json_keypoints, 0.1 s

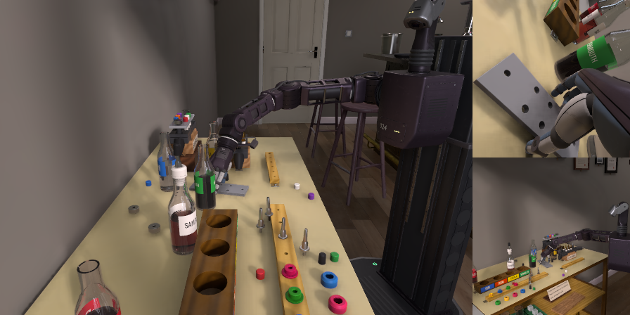R 672 -59 812, 19 -9 -98, 51 86 2, 48, tips 13 -2 104, 13 81 105, 6 36 62, -8 33 55, -18 33 50. Base. Camera 870 830 1245, -26 -90 -35, -96 28 -1
{"arm": {"points": [649.4, -47.7, 929.3, 654.8, -88.0, 811.4, 689.8, -29.5, 812.7], "thumb": [12.6, -2.4, 104.4], "index": [13.0, 80.6, 105.3], "middle": [5.7, 36.2, 62.2], "ring": [-8.0, 33.5, 55.4], "little": [-18.1, 33.0, 49.7]}, "base": [0.0, 0.0, 0.000]}

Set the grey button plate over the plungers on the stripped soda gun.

{"arm": {"points": [649.2, -47.7, 929.0, 655.8, -85.8, 811.1, 688.2, -31.8, 812.3], "thumb": [12.6, 2.6, 104.4], "index": [13.0, 75.6, 105.3], "middle": [5.7, 36.7, 61.8], "ring": [-8.0, 33.5, 55.5], "little": [-17.9, 33.0, 49.7]}}
